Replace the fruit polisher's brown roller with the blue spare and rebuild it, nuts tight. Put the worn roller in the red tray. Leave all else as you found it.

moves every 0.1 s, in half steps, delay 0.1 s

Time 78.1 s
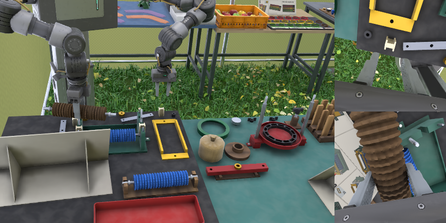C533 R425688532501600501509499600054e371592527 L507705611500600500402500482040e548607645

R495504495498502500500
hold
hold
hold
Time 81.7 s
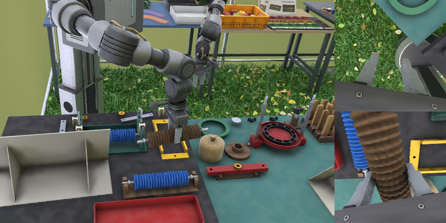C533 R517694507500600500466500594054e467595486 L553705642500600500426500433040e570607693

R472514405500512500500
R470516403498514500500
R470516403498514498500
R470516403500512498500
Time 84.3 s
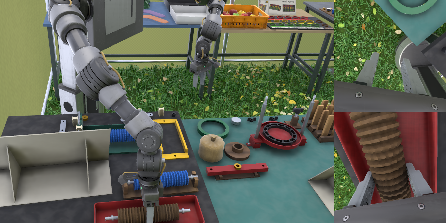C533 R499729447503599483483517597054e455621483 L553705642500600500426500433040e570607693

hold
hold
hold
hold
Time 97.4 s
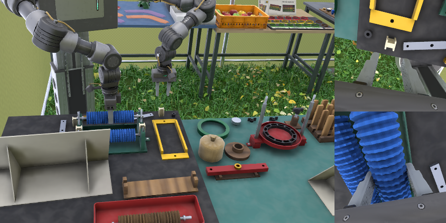C533 R452712564500600500482500598054e403612544 L507705611500600500402500482040e548607645

hold
R500498500
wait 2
R500514500
R500530500
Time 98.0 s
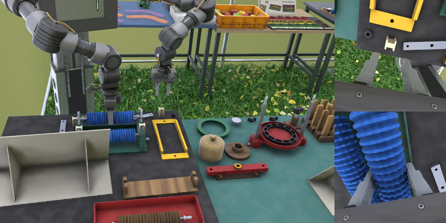C533 R452713564500600500482500598054e403613544 L507705611500600500402500482040e548607645

R498540502
R498536502
R500526502
R498518500500500500515
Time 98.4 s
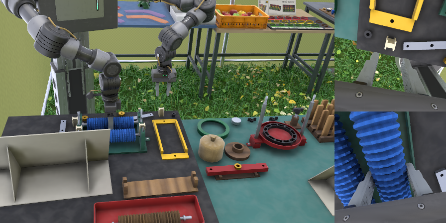C533 R452721564500600500482500598054e403618546 L507705611500600500402500482040e548607645

R500508500500500500510
hold
hold
R498500500
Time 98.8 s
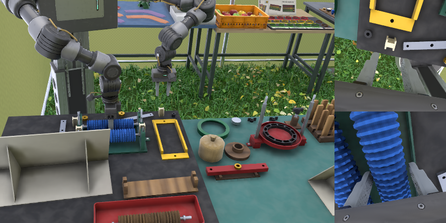C533 R452723564500600500482500598064e404620547 L507705611500600500402500482040e548607645

hold
hold
hold
R500482500 L500502500
R500462500 L500506500
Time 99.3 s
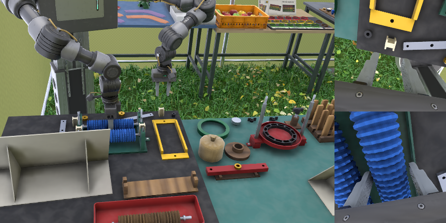C533 R451722564500600500482500598064e403619546 L507705611500600500402500482040e548607645

R500446500e498458488 L500510500
R494444501500496500500e494454485 L498510500
R473454510500472500500e489458481 L498512500
R446474520500444502500e476466475 L500514502
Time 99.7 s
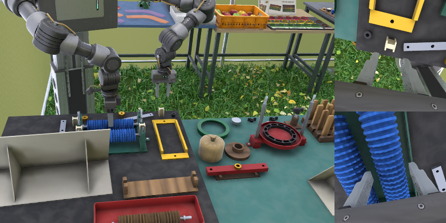C533 R451712564500600500479501598064e402611543 L507707611500600500402500482040e548609645

R427492525502424502500e468478472 L500514500
R421502526502418500476e468482474 L500516500
R421508526500418500500 L498516500
R423508525500418500500 L498516500
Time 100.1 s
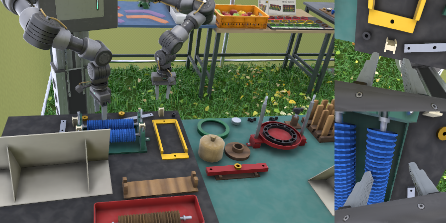C533 R438710569500600500438500579064e397608539 L507710611500600500402500482040e548610645

R423510527500418502500 L500514500
R421512528500418502500 L500512500
R423512527500420500500 L500510500
R427512525502424500500e465524485 L498508500
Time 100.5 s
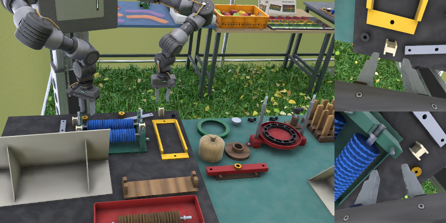C533 R423712574500600500405500532040e392607536 L507713611500600500402500482040e547613645

R438510521502436500500e466528487 L498506500
R454508515500452500500 L500504500
R475504508500474500500
hold
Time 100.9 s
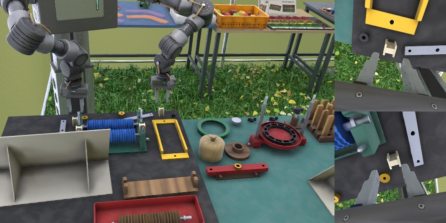C533 R409715579500600500401500484040e386611533 L507715611500600500402500482040e547614645

hold
L500500500
R500500500
hold
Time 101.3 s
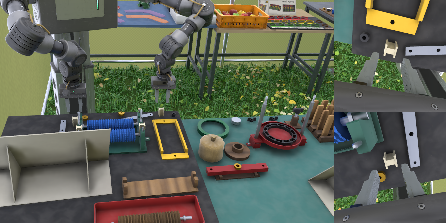C533 R409715579500600500402500482040e386611533 L507715611500600500402500482040e547614645

hold
R500502500
hold
hold
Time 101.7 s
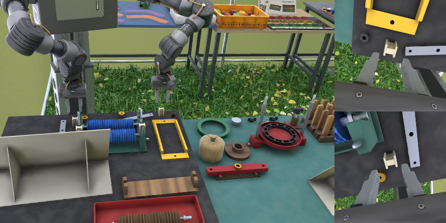C533 R409715579500600500402500483040e386612533 L507715611500600500402500482040e547614645

hold
R498528500 L500528500
R498554500e479564505 L500556500
R498566498e475574508 L500568500
R500556498e481558509 L500556498
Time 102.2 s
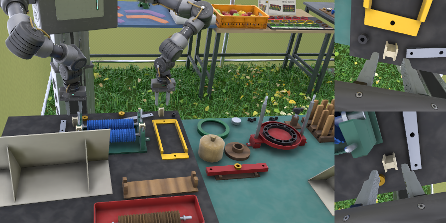C533 R409722579500600501402500483040e382621534 L507722611500600500402500482040e545620644

R500538498498500500500 L500536500
R500518502 L498518502
R500506502 L498506502
L500502500
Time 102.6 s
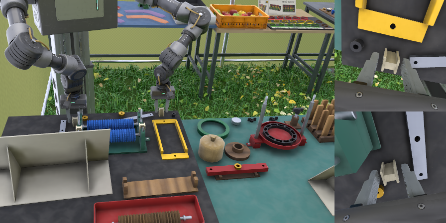C533 R409729579500600500402500483040e382626535 L507729611500600500402500482040e544623644

hold
R500500498500500500460 L500500498500500500460
hold
hold
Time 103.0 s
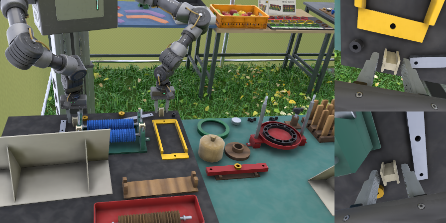C533 R409729579500600500402500483039e382626535 L507729611500600500402500482027e544623644

hold
hold
hold
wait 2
R500490502 L500490500
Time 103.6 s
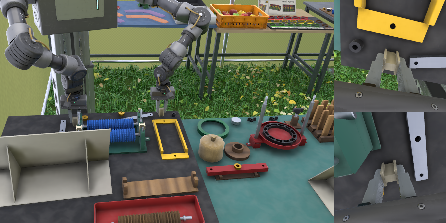C533 R409729579500600500402500483024e382626535 L507729611500600500402500482024e544623644

R500478502 L498478498
R500454500 L492454485
R500432498 L482432470
R501416494 L472424449
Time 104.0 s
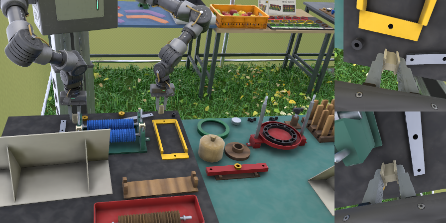C533 R409720579500600500402500483024e383619534 L506720608500600500402500482024e545618642

R503412490 L465430436
R506410485e502414488 L461438427e471458425
R513414476e498412488 L458442421
R521424465 L456448419
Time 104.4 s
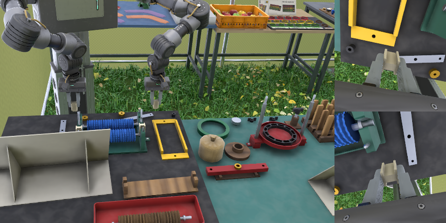C533 R410704577500600500402500483024e383607532 L499709596500600500402500482024e541612632

R527436450 L454450420
R533462435 L454456420
R538490426 L455464416
R532526439 L459490425
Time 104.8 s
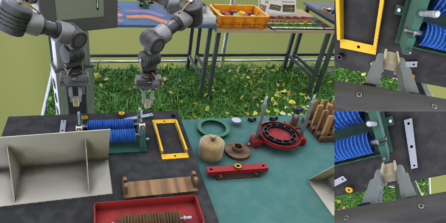C533 R417694563499600500402499483024e378594529 L488698578500600500402500482024e529605614

R520548459 L467514436
R511546480 L481526464
R505528495 L494522487
R500512502 L500512502
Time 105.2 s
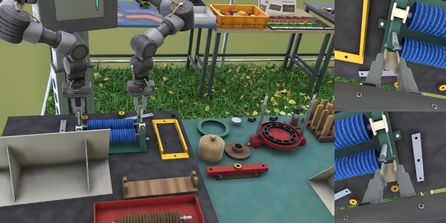C533 R420702557499600500402499483024e378600529 L483702569500600501402500482024e522607608

hold
hold
R500500500
hold
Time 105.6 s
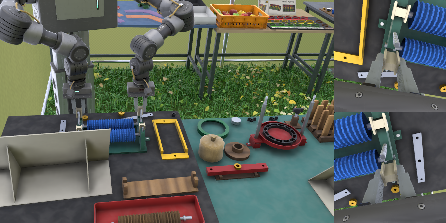C533 R420702558500600500402500483024e377600529 L483702569500600500402500482024e522608608

R500502500 L502502500
R500504502 L502504502
R500508502 L500508502
R500508500e504500501 L500508500
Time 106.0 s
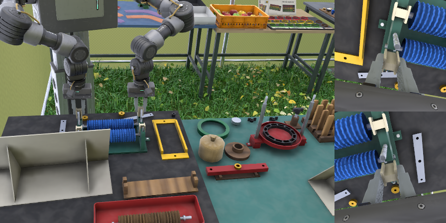C533 R420703558500600500402499483024e378601529 L484703569500600500402500482024e522608608

R500508498 L500508498
R500508498500498500500 L500508498
R500508500 L500510500
R498510502 L498510502
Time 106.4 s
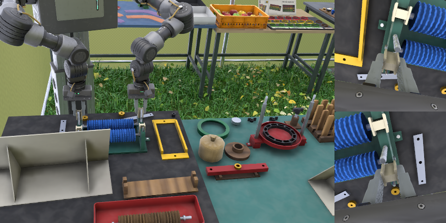C533 R420705558499600500402499482024e378602529 L484705569500600500402500482024e521610608

R500510502 L498510502
R500510500 L500510500
R500510498 L500510500
R498512500 L500510500
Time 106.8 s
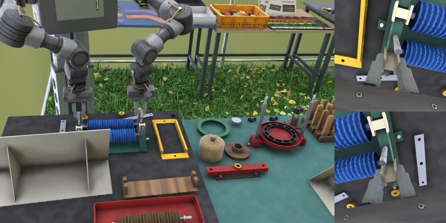C533 R420707558499600500402499482024e379603529 L484707569500600500402500482024e521611608

R496512501 L500512500
R498510500 L502510500
R498510498 L502510500
R498510500 L500510500
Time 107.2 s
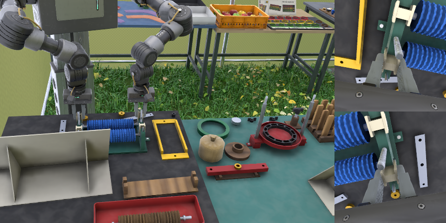C533 R419709558500600500402500482024e378605529 L484709569500600500402500483024e521613608

R498510500 L500512502
R498510500 L500510502
R498512500 L500510500
R498512500 L502510500
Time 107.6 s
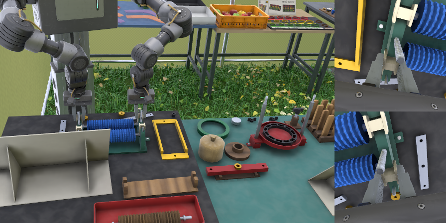C533 R419711558500600500402500482024e378607530 L484711569500600500402500482024e521614608

R498508500 L502508500
hold
hold
R498502500500500500516 L500500502500500500516
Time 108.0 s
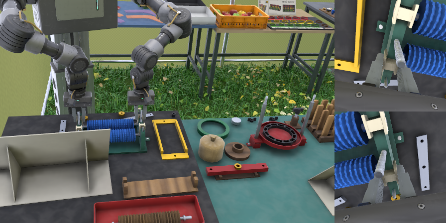C533 R419712558500600500402500482024e378608530 L484712569500600500402500482024e520615608

hold
hold
R500498500
L500500500
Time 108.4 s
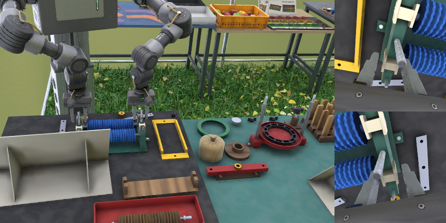C533 R419713558500600500402500482040e378608530 L484713569500600500402500482040e520615608

hold
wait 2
R500474500 L500474500e504476497
R498448502 L499450504500504500500
R483436509 L494452527500532500500
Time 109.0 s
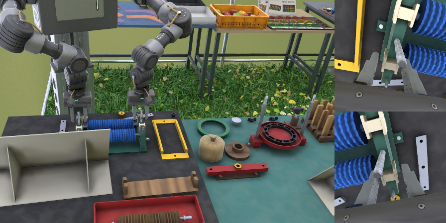C533 R419711558500600500402500482040e378607529 L484711569500600500402500483040e521613608

R460446516 L488476556500562500500
R441476523 L486498573500582500500
R429510528e464508487 L485514575500588500500
R427540529 L485526577502590500500
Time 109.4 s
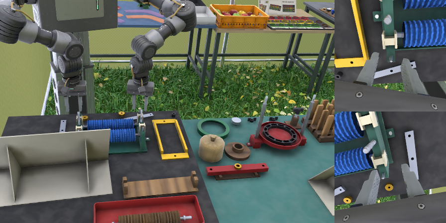C533 R411701561500600499402500482040e371600527 L482705580500600500404500526040e526608612

R435554524 L485534577502592500500
R450568517 L487544577500590500500
R468574515 L486554573500582500500
R481566509 L490558554500558500500e499536508
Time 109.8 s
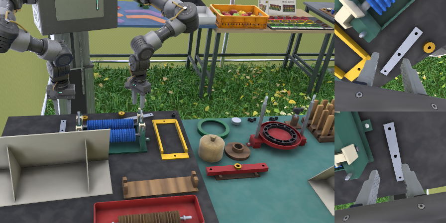C533 R399713566500600500402500482040e365613527 L479713596500600500438501579040e528614615

R492550503 L494552529500534500500e495534505
R498528500 L499532510500514500500
L499512504
R500500500
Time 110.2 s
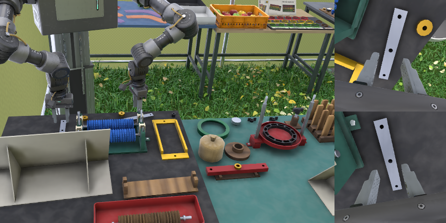C533 R397722567500600500402500482040e364618528 L478722602501600500457500590040e527618616

hold
hold
R500512500e490516501 L500512500
R500528500e481540507 L500528500
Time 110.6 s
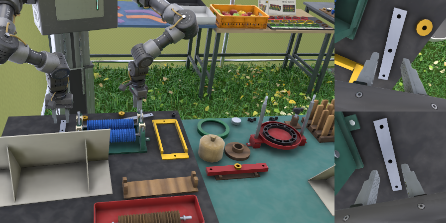C533 R397722567500600500402500482040e364619528 L478722602500600500457501590040e527619616

R498544500e481548509 L500544502
R500550498e487542510 L500550502
R500546498e493532509 L500546502500500502500
R500534500 L500534500
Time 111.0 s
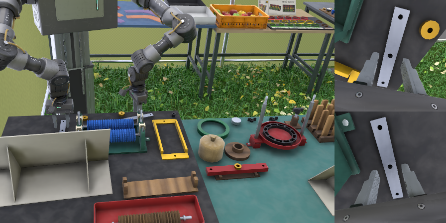C533 R397729567500600500402500482040e361626529 L478730602501600500457500590040e526624617

R500522502 L500522502
R500512502 L500512500
R500506500 L500506500
L500502500
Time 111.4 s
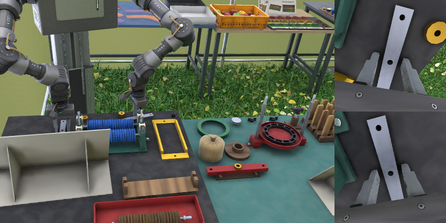C533 R397735567500600500402500482040e361630531 L478735602500600500457500590040e525628618

hold
R500500500500500500460 L500500500500500500460
hold
hold
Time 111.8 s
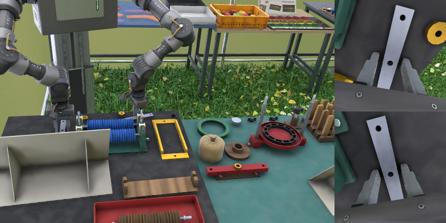C533 R397735567500600500402500482024e361630531 L479735602500600500457500590030e525628618

hold
hold
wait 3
R500490500 L500490502
R500478500 L500478500
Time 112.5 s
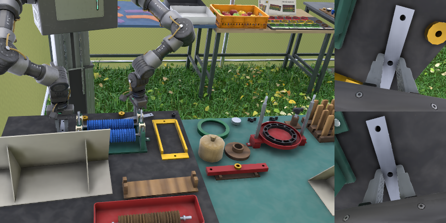C533 R397735567500600500402500482023e361630531 L478735602500600500457500590023e525628618

R502456498 L499448496500498500500
R505436495 L501422490500492500500
R513422490 L503406479500482500500
R520420487e516432484 L506406471502472500500
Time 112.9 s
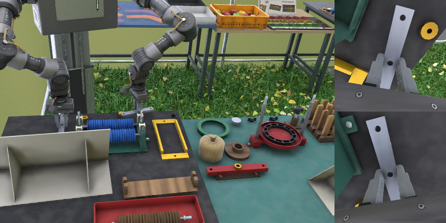C533 R398723566500600500402500482023e361622528 L479721600500600500452500588023e528618616

R528420482e520428487 L508410456502462500500
R533424477e521430491 L510416446502452500500
R536426473 L511422436500444500500
R540428472 L512428430500438500500
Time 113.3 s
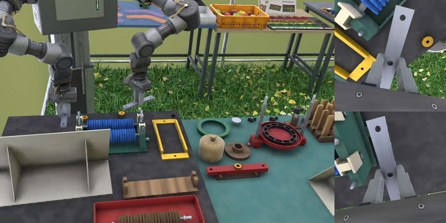C533 R405707561500600500402500482023e365608526 L481703589500600500426499567023e528605614

R542432470 L513436423500432498500
R544434469502502500500 L514440417500426498500
R547436465 L516446413500422500500e476462473
R549444465 L516456413500422500500e467454468
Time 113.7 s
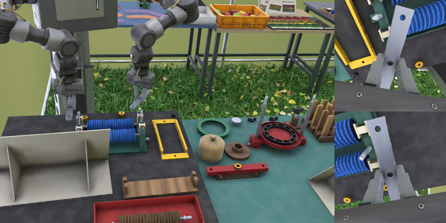C533 R413693554500600501402500483023e368596526 L483691573500600501402499522023e524597609

R546470467 L515484423500432498500e465474467
R538496472 L511510438498444498500
R522514485 L507524465498468500500
R509518495 L504520485498488500500
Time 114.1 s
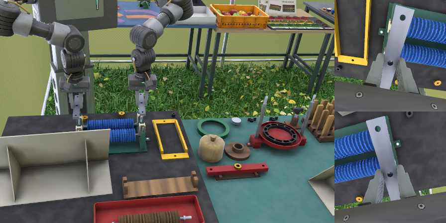C533 R421690549500600501402500483023e371593527 L485690560500600500401500484023e519595605

L500512500
hold
hold
hold
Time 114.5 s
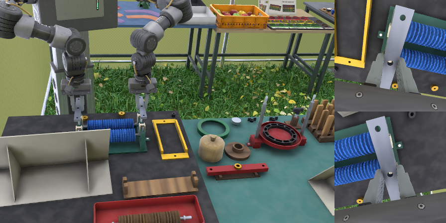C533 R421692549500600501402500483023e372595527 L485692560500600500402500482023e518597604

hold
R500502500 L502502500
R500504500 L500504502500498500500
R500506500 L501506504
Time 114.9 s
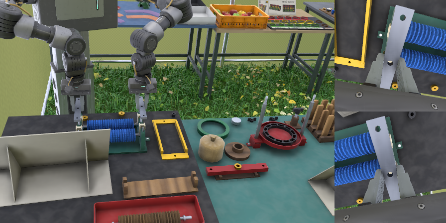C533 R421693548500600501402500483023e372595527 L485693560500600500402500482023e518597604

R500506500 L498506502
R500508502 L500506502
R500508502 L500508500
R500508500 L500508500
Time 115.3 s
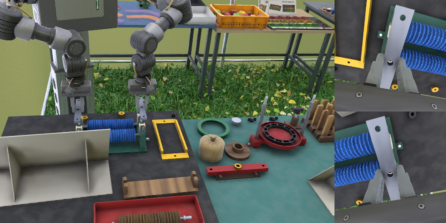C533 R421695549500600501402500483023e372597527 L485694560500600500402500482023e518598604

R500506500 L498508500
R500504500
L500502502
hold
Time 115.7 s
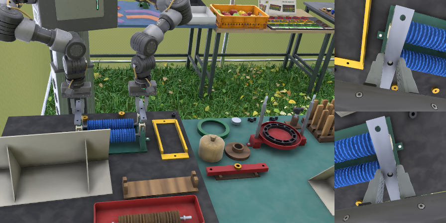C533 R421696548500600501402500483023e372598527 L485696560500600500402500482023e518599604

R498500502
L500498500
R500502500 L500502500
R500518500 L500518500
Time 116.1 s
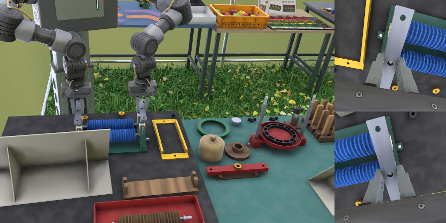C533 R421696548500600501402500483023e372598527 L485696560500600500402500482023e518599604

R500538500 L498538500
R500550500 L500548500
R500548500e505530503 L500548500
R498534500e507516503 L500534500
